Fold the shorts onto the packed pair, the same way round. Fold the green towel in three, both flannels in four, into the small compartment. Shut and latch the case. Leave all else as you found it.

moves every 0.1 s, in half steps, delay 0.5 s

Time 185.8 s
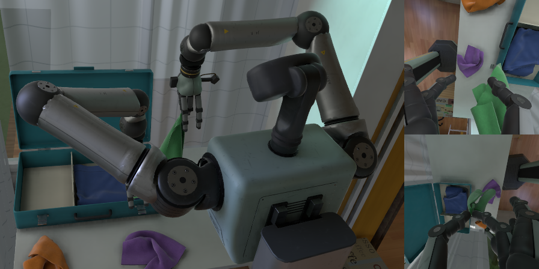C536 R512685538498599514534514407001t500489644i523577645m500508645r477582644e587600515 L476736499500600499469501595060t500540645i523397629m500462647r477398630e429634449

hold
hold
L512496499
hold
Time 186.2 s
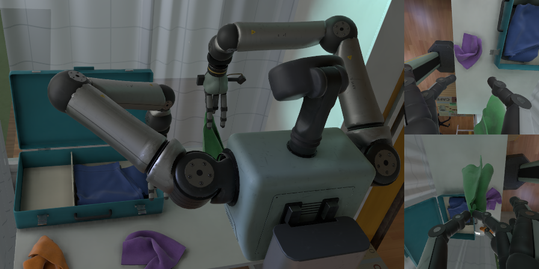C536 R528685542499599514526514404001t500489644i523577645m500508645r477582644e600601514 L489736507499600500477500597060t500540645i523397629m500462647r477398630e438634462

hold
hold
hold
hold
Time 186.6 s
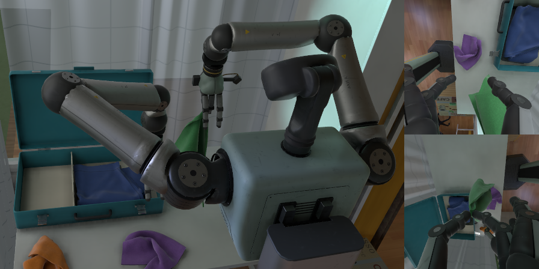C536 R526685542500599514526514405001t500489644i523577645m500508645r477582644e600601514 L487736507500600500477500597060t500540645i523397629m500462647r477398630e438634462

hold
hold
hold
hold
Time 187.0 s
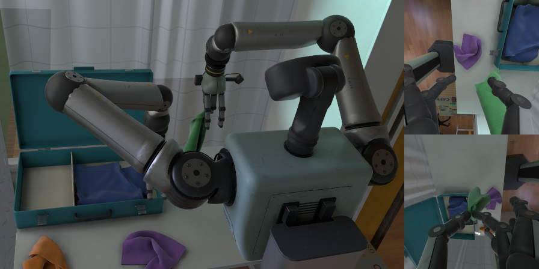C536 R527685542500599514526514405001t500489644i523577645m500508645r477582644e600601514 L488736507500600500477500597060t500540645i523397629m500462647r477398630e438634462

hold
hold
hold
R505498498
